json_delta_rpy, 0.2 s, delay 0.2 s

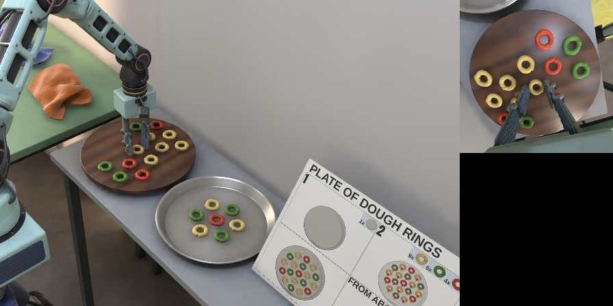R 530 182 49, 0 0 -100, -99 11 0, 38. Base. Camera -238 -874 1110, 57 52 -64, 71 -70 6

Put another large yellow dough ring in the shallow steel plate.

{"arm": {"position": {"x": 0.2, "y": 0.1, "z": 3.6}, "grip": 0.22}}
